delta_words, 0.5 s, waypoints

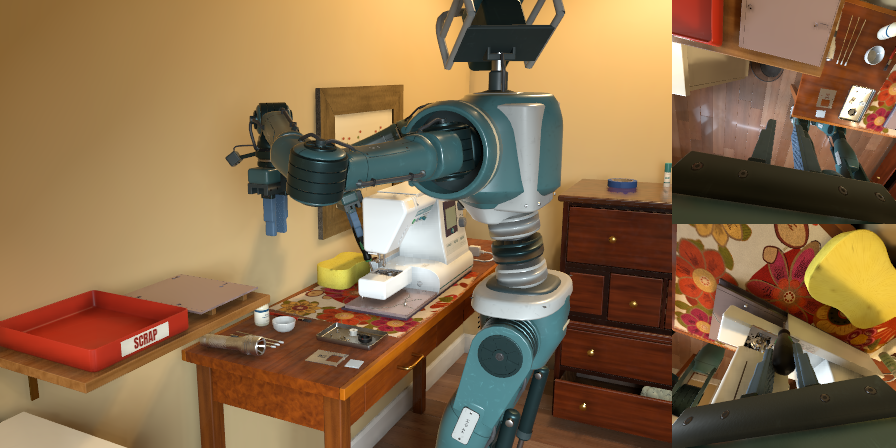R 56 435 1912, 32 95 -2, -20 9 97, 25. L -120 284 1293, 0 100 0, 51 0 86, 23. Base. Camera 1382, 0 21 98, 100 2 0

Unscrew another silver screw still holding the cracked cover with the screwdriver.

R down 1 near 1 close 25 L right 0
